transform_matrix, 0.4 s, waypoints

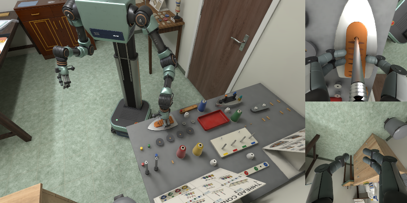R 390 -277 189, 39 -11 -91, 36 93 5, 32, tips 0 -25 145, 12 24 147, -12 24 147. L 415 455 23, 0 0 -100, -82 -57 0, 41, tips 0 29 129, 12 -29 132, -12 -30 132. Base. Camera 1011 532 942, -63 -16 -76, -24 97 0
right matrix: -0.845 0.364 0.391 0.390 0.351 0.930 -0.107 -0.277 -0.403 0.047 -0.914 0.189; gripper: 0.032; thumb: 0.000 -0.025 0.145; index: 0.012 0.024 0.147; middle: -0.012 0.024 0.147
left matrix: 0.574 -0.819 -0.004 0.415 -0.819 -0.574 0.004 0.455 -0.006 0.001 -1.000 0.023; gripper: 0.041; thumb: 0.000 0.029 0.129; index: 0.012 -0.029 0.132; middle: -0.012 -0.030 0.132
base: 0.000 0.000 0.000

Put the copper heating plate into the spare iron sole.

right matrix: -0.845 0.364 0.391 0.390 0.351 0.930 -0.109 -0.278 -0.403 0.045 -0.914 0.189; thumb: 0.000 -0.026 0.145
left matrix: 0.573 -0.819 -0.005 0.415 -0.819 -0.573 0.006 0.455 -0.008 0.001 -1.000 0.016; gripper: 0.026; thumb: 0.000 0.012 0.121; index: 0.012 -0.016 0.128; middle: -0.012 -0.013 0.125
